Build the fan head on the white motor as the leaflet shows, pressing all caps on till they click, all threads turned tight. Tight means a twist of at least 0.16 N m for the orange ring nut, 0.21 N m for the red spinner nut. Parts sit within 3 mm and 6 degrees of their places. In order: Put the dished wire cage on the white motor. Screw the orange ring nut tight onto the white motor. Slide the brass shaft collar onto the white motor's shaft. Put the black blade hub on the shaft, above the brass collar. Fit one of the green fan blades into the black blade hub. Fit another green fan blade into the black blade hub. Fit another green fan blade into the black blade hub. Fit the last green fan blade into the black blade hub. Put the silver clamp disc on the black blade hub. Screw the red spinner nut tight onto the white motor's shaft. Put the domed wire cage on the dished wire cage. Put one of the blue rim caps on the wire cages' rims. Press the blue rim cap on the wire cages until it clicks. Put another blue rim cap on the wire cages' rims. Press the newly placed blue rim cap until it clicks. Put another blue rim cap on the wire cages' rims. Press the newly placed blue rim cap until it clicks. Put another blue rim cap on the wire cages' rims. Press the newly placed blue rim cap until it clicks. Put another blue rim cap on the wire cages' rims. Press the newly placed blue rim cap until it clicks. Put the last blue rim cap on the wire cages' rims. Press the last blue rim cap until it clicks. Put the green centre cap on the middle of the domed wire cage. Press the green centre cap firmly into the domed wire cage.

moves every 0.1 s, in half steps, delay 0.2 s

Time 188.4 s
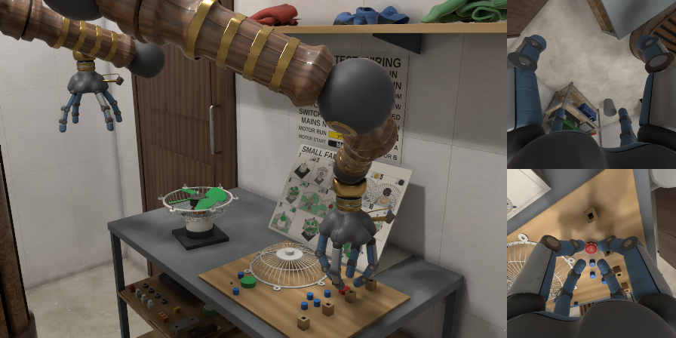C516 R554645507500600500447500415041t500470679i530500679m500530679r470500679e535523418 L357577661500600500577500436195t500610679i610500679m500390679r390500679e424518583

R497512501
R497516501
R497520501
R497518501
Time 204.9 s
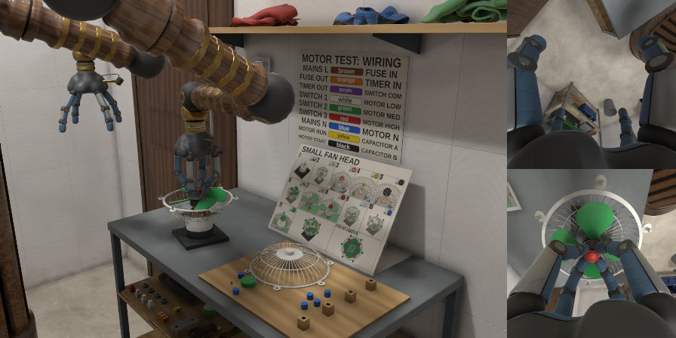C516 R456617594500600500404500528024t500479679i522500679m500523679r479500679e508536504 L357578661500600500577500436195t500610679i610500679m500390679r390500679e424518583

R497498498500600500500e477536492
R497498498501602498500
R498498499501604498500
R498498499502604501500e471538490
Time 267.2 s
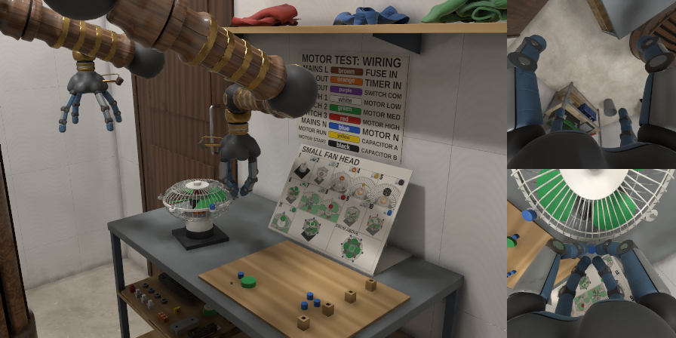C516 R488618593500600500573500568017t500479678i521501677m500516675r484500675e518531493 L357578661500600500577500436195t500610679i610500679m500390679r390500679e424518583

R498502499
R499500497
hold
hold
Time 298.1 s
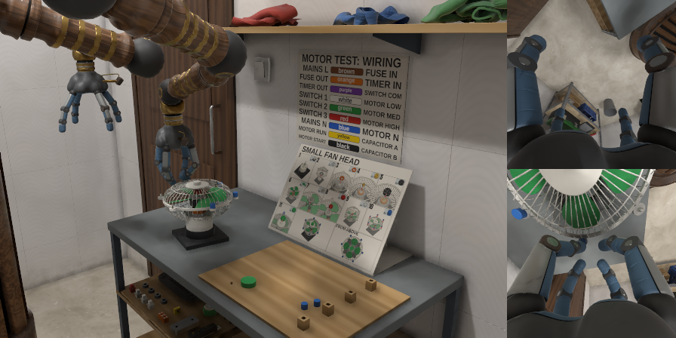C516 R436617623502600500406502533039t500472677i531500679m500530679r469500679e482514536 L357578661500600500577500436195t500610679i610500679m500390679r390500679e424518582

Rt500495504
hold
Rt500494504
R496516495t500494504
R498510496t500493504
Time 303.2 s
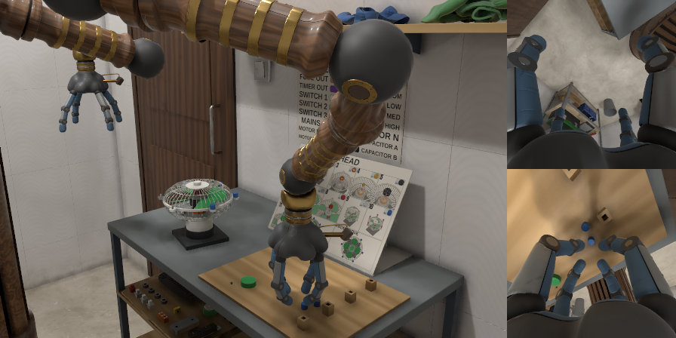C516 R523646491500600500430500428042t500469679i531500679m500530679r469500679e537511410 L357577661500600500577500436195t500610679i610500679m500390679r390500679e424518583

R497520501e492526504
R497518501e488532497
R498512499e487530491
R496506499e487528491
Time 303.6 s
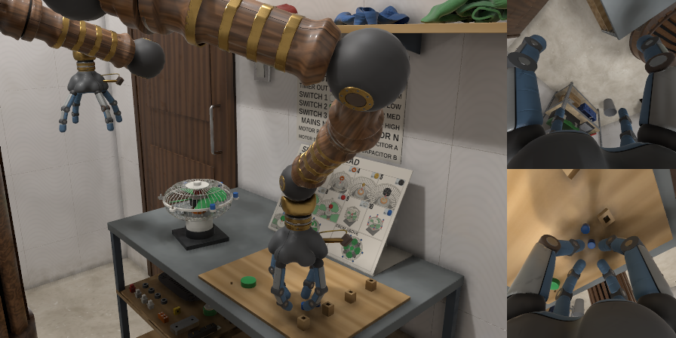C516 R523650491500600500430500428042t500469679i531500679m500530679r469500679e536514410 L357577661500600500577500436195t500610679i610500679m500390679r390500679e424518583

R498502499e492516497
Re498508503
hold
hold
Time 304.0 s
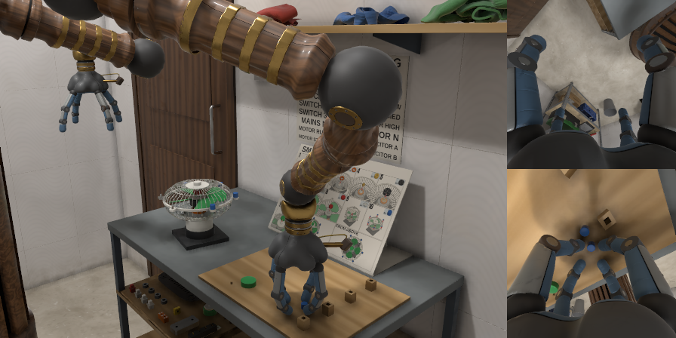C516 R523652491500600500430500428042t500469679i531500679m500530679r469500679e534519408 L357577661500600500577500436195t500610679i610500679m500390679r390500679e424518583

Rt500503500i497499500m500498500r502500500
Rt500508500i492499500m500492500r508500500
Rt500512500i488499500m500488500r511500500
Rt500506500i494499500m500494500r506500500
Rt500504498i492500496m500494497r506500497
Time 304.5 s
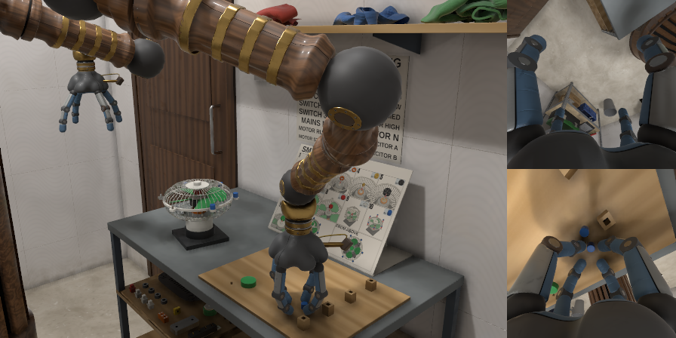C516 R524652491500600500430500428033t500474679i528501680m500527679r473500679e534519407 L357577661500600500577500436195t500610679i610500679m500390679r390500679e424518583

Rt500504497i490500495m500494496r506500496
hold
Ri493498498m500496499r504500499
Ri497495499m500499500r501500500
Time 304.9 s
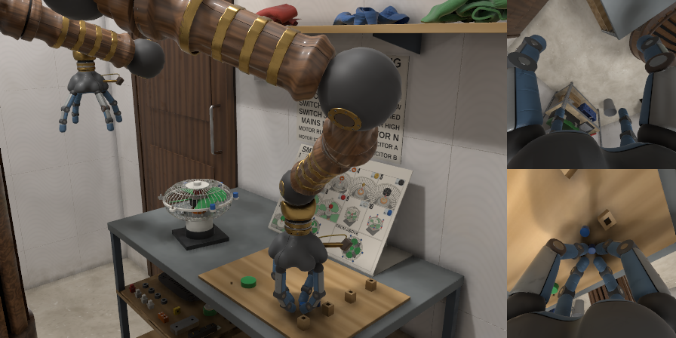C516 R523652491500600500430500428019t500479678i521502678m500518676r482500676e534519408 L357577661500600500577500436195t500610679i610500679m500390679r390500679e424518583

Rt500502499i499495500m500502501r498500501
Rt500503499r498500501
hold
hold
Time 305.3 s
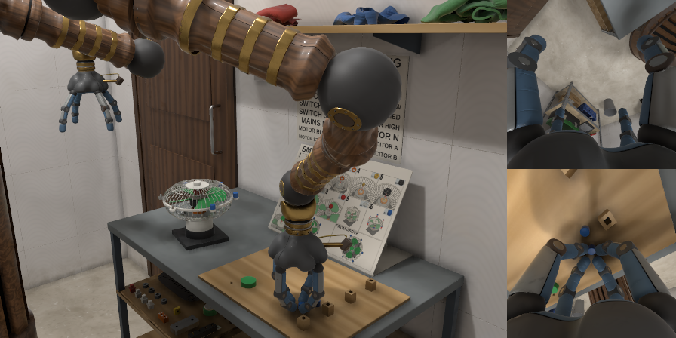C516 R523652491500600500430500428018t500479678i521503678m500517676r483500676e534519407 L357577661500600500577500436195t500610679i610500679m500390679r390500679e424518583

Le503488502
Le510464507
Le516444508
Le516438508
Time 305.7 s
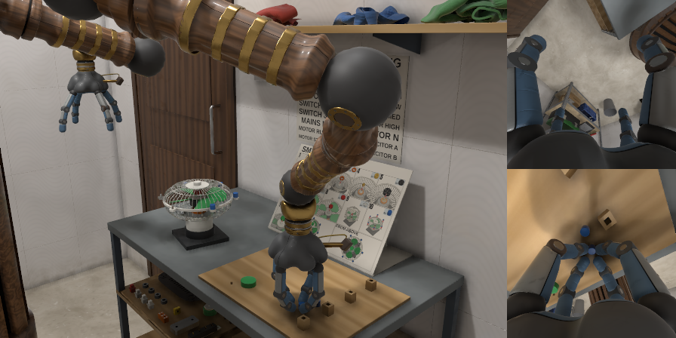C516 R523652491500600500430500428019t500479678i521502678m500518677r482500676e534519407 L357577661500600500577500436195t500610679i610500679m500390679r390500679e425517583

Le509442511
Le508442510
Le509438508
Le506436509
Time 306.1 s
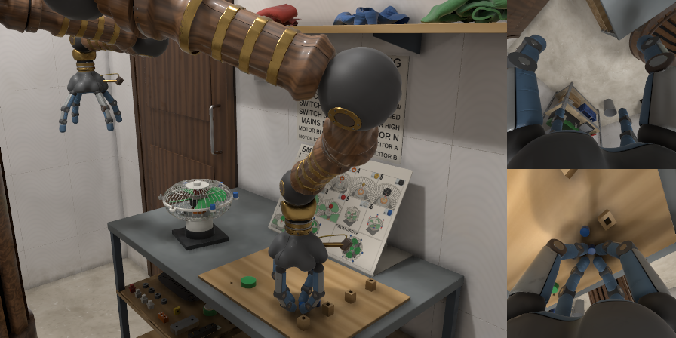C516 R523652491500600500430500428019t500479678i521502678m500518677r482500676e534519407 L357578661500600500577500436195t500610679i610500679m500390679r390500679e427504585

Le499442512
Le497442512
Le494444513
Le495442511
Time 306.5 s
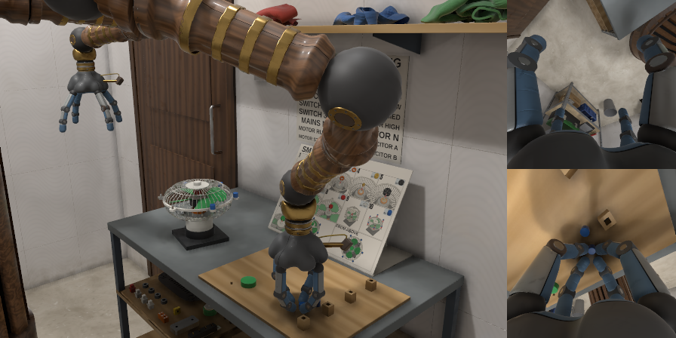C516 R523652491500600500430500428019t500479678i521502678m500518677r482500676e534519407 L357577661500600500577500436195t500610679i610500679m500390679r390500679e428491587

Le488438514
Le492456509
hold
hold
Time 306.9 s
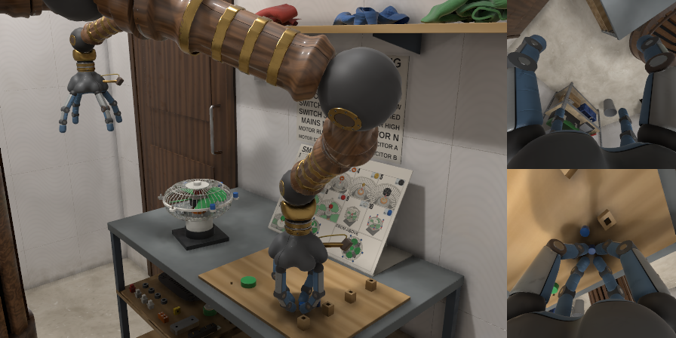C516 R523652491500600500430500428019t500479678i521502678m500518677r482500676e534519407 L357578661500600500577500436195t500610679i610500679m500390679r390500679e427477590

hold
hold
R497494501
R497488501i497496498m500499500r501500500
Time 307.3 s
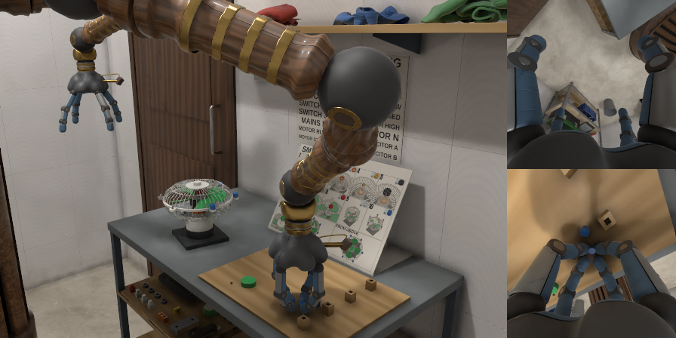C516 R523652491500600500430500428019t500479678i522502679m500518677r482500676e534519407 L357577661500600500577500436195t500610679i610500679m500390679r390500679e426474590

R493472503i497496498r500500501
R487454508
R474434524i497497499
R461418541
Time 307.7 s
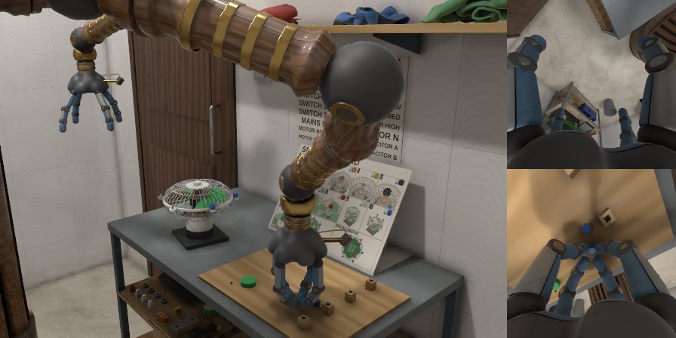C516 R523648492500600500430500428019t500480678i522501679m500517677r482500677e534518407 L357577661500600500577500436195t500610679i610500679m500390679r390500679e426475590

R443410560
R428406575499502502500i495497498r501500499
R419404585i494497497
R415408588498502499500t500504498i493497497m500498499r503500498
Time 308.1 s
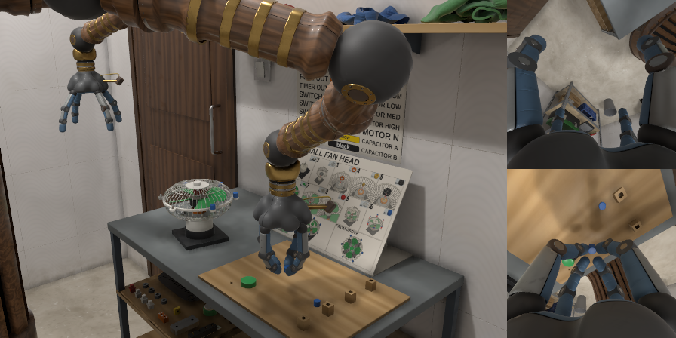C516 R513630502500600501430501428018t500480678i523501679m500517677r482500677e537511411 L357577661500600500577500436195t500610679i610500679m500390679r390500679e426475590

R414418589498502499500i492497497m500497499
R414430589499502502500i493496497
R414450589
R413470591500502500500
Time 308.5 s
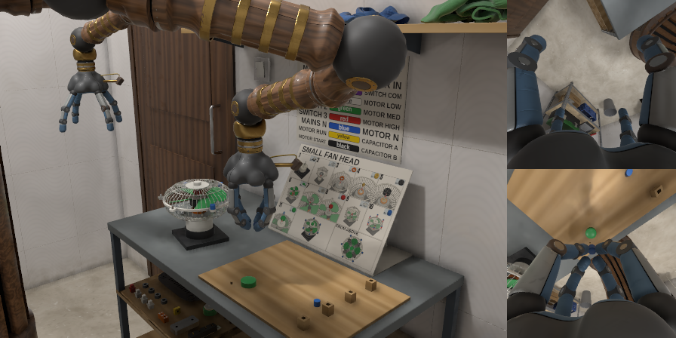C516 R495611521501600500429501430016t500480678i522501679m500515676r484500676e541509430 L357577661500600500577500436195t500610679i610500679m500390679r390500679e426475590

R413486591500502500500
R414496589502502501500
R415498588502502501500t500503499i495496498m500501501r499500501
R416498586i494495497m500501500r500501500
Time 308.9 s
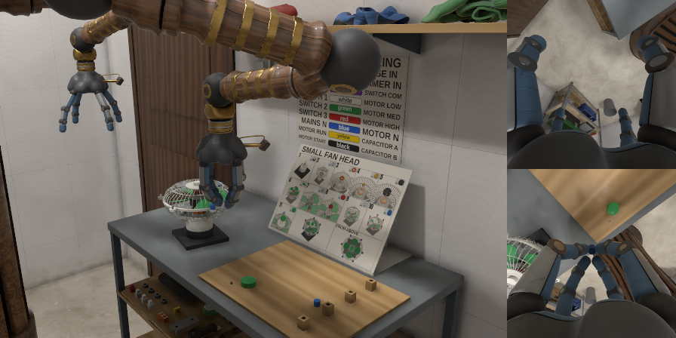C516 R477606540500600499428500431015t500480678i522501679m500514675r484500676e539513456 L357578661500600500577500436195t500610679i610500679m500390679r390500679e426474590

R416498586502502501500t500502499i497496498m500503501r498500501
R415500588
R418500587503502499500t500503499
R418500587i496497499
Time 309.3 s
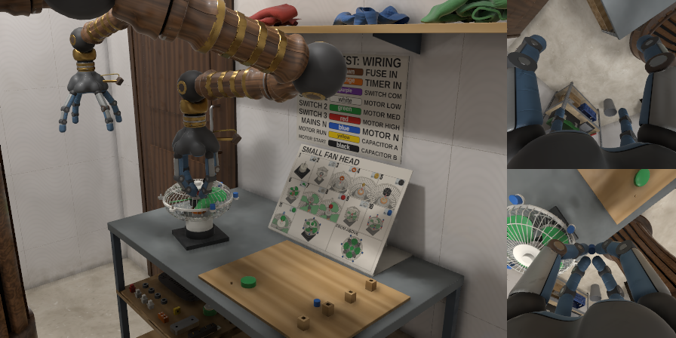C516 R458606559500600499427499432017t500479678i522501679m500516676r484500676e530519481 L357578661500600500577500436195t500610679i610500679m500390679r390500679e426474590

R418500587503502499500e433504600
R419502585t500504498i495497498m500499500e426502597
R421508582503502499500i493497497r501500500e425506584
R428516575m500498499r502500499e425506573
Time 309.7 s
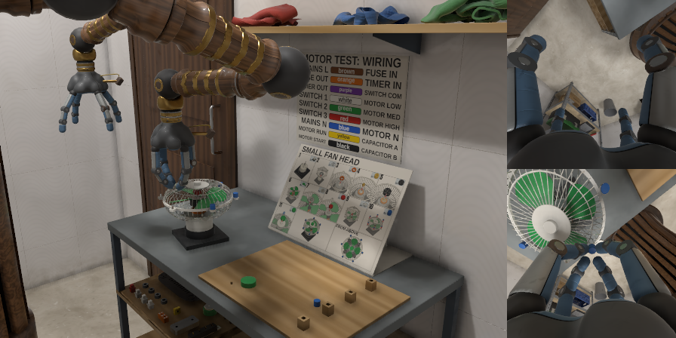C516 R440606579500600499426499433018t500480679i523501679m500517677r483500676e516522504 L357578661500600500577500436195t500610679i610500679m500390679r390500679e426474590

R443522560t500504498i492497496m500498499
R457522546503502502500
R475518527i493496497
R491510511
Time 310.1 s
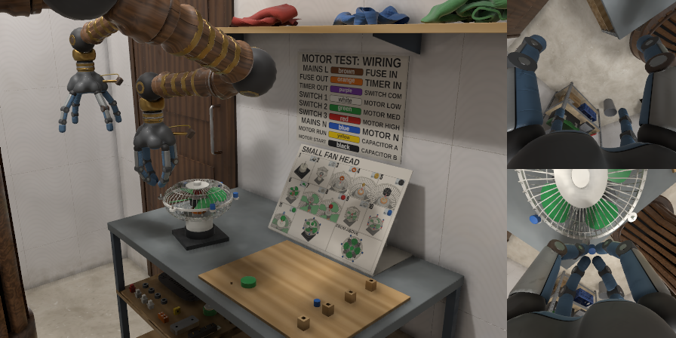C516 R425610594500600499425499434016t500480678i522502679m500515676r484500676e499523521 L357578661500600500577500436195t500610679i610500679m500390679r390500679e426474590

R501502503t500503498i495495498m500501500
R503500499503500499500t500502499i497496498m500502501r498500501
hold
R499498497m500502501
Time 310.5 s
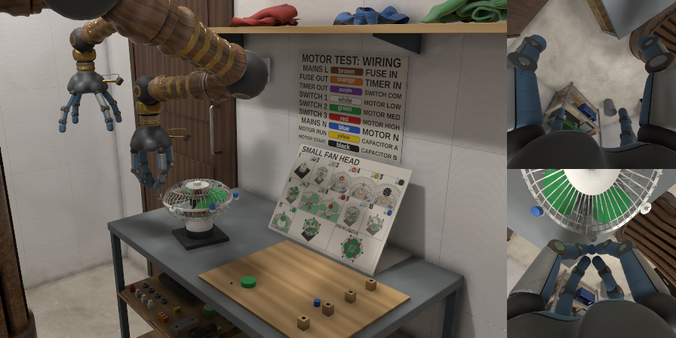C516 R422612597500600499425499434016t500480678i522502679m500515676r484500676e494525523 L357578661500600500577500436195t500610679i610500679m500390679r390500679e426474590

hold
hold
hold
R504498493
hold
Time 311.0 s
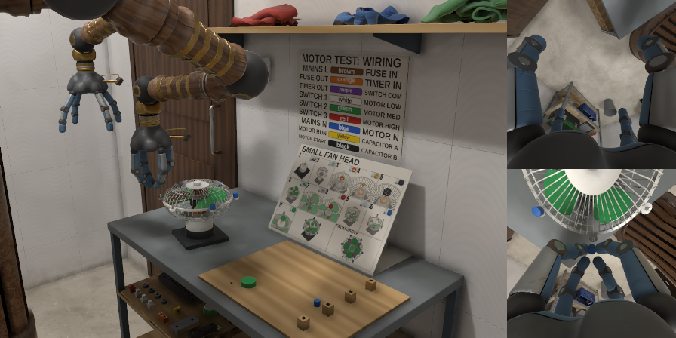C516 R422612597500600500425500434018t500480678i522501679m500517677r483500676e494525523 L357578661500600500577500436195t500610679i610500679m500390679r390500679e426474590

hold
hold
R499500497
R499502497
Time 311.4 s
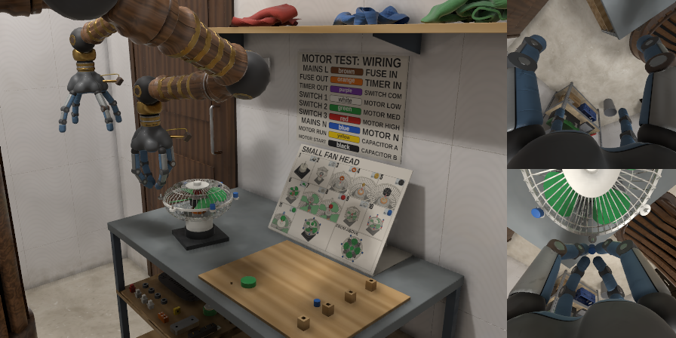C516 R423612597500600500425500434018t500480678i522501679m500517677r483500676e495525523 L357578661500600500577500436195t500610679i610500679m500390679r390500679e426474590

R501504496
R503506495
R503506495
R503508495
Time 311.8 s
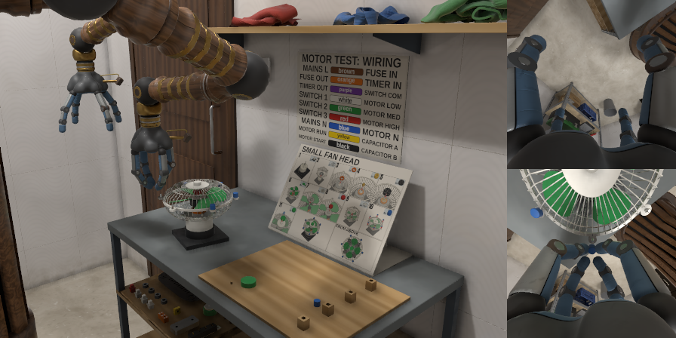C516 R423613597500600500425500434018t500480678i522501679m500517677r483500676e495525523 L357578661500600500577500436195t500610679i610500679m500390679r390500679e426474590

R503508495
R503506495
R502506497
R502504497
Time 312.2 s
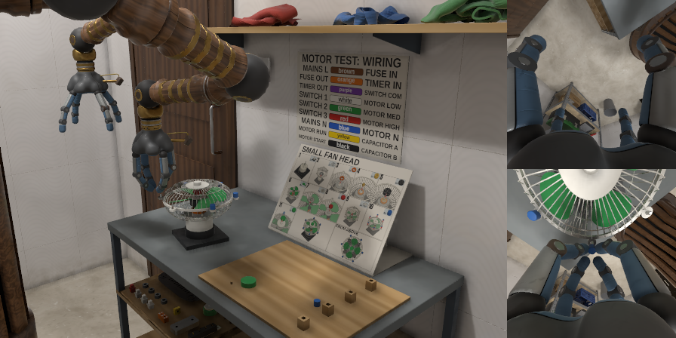C516 R424615596500600500425500434018t500480678i522501679m500517677r483500676e495526522 L357578661500600500577500436195t500610679i610500679m500390679r390500679e426474590

R501502496
R499502497
R499504497
R499504497
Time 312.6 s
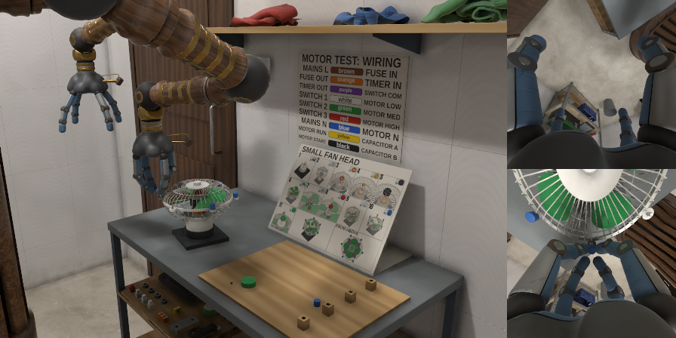C516 R424616596500600500425500434018t500480678i522501679m500517677r483500676e495527522 L357578661500600500577500436195t500610679i610500679m500390679r390500679e426474590

R499504497
R502506497
R502508497
R499506497
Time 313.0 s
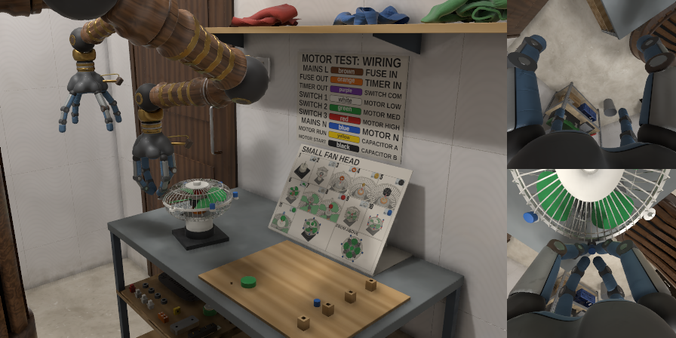C516 R424618596500600500425500434019t500480678i522501679m500517677r483500676e494527522 L357578661500600500577500436195t500610679i610500679m500390679r390500679e426474590

R499504497
R499502497
R499502497
hold
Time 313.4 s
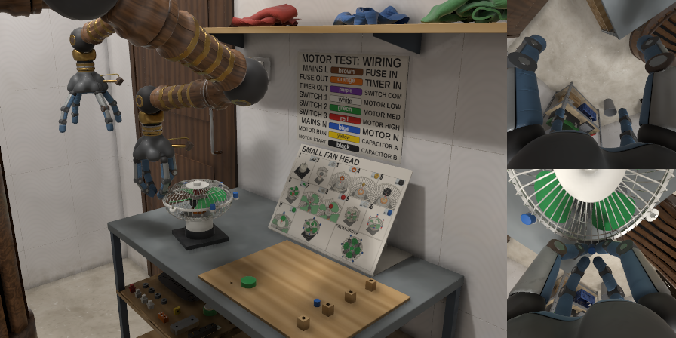C516 R424619596500600500425500434018t500480678i522501679m500517677r483500676e494528521 L357578661500600500577500436195t500610679i610500679m500390679r390500679e426474590

hold
R498500496i497497499
Rt500501499i499499499
R495498497t500499500i501500500
R493498496i501500500m500501500r499500500
R493498496t500498500i502500500m500503500r497500500
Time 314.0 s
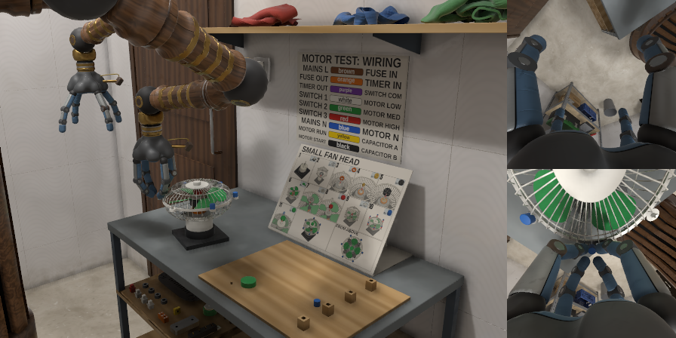C516 R424620596500600500425500434019t500479678i523501679m500517677r483500676e494529521 L357578661500600500577500436195t500610679i610500679m500390679r390500679e426474590

R493498496t500498500i502500500m500504500r496500500
R497492498t500495500i504500500m500506501r494500501
R499486497t500493500i507499500m500509501r491500501e501488506
R502480497t500494500i505499500m500509502r492500502
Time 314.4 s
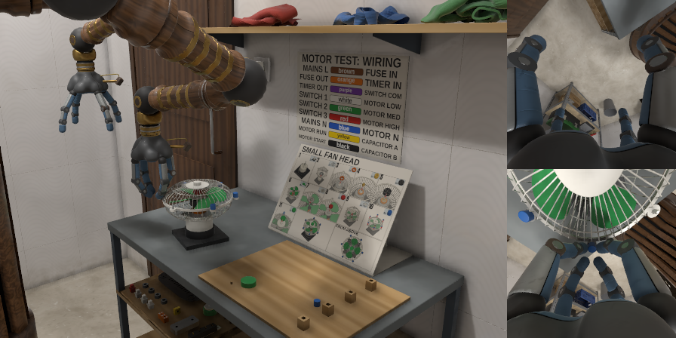C516 R422620596500600500425500434023t500477679i525501679m500519677r481500676e493529522 L357578661500600500577500436195t500610679i610500679m500390679r390500679e426474590

R502478494r493500501
R497484476m500504501r496500501
R492492461
R492502468r499500501
